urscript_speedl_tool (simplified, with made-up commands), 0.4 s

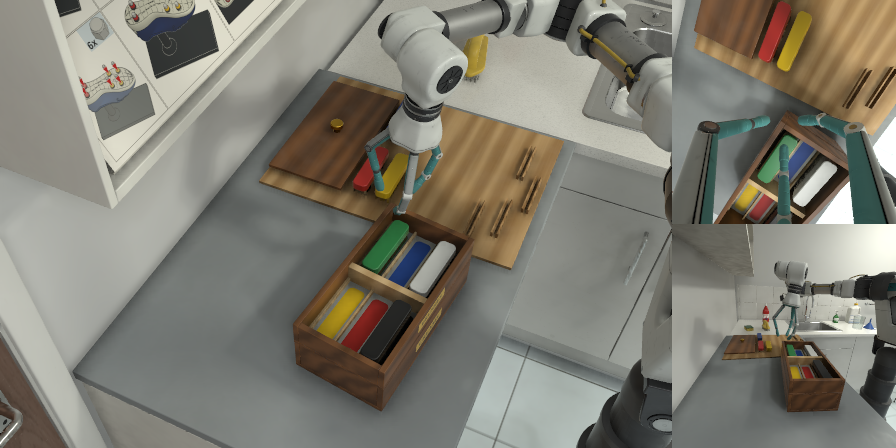R 103 940 917, -12 99 8, 86 14 -50, 50, tips 0 -32 200, 27 16 199, -27 16 199. Base. Camera 1087, 0 74 67, 100 0 0

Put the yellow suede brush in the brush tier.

speedl(in_tool([0.217, -0.085, 0.141, -0.20, -0.02, -0.12]), a=5)
rq_move(182)
set_thumb([0.000, 0.000, 0.000])
set_index([0.000, 0.000, 0.000])
set_middle([0.000, 0.000, 0.000])
set_base([0.000, 0.000, 0.000])
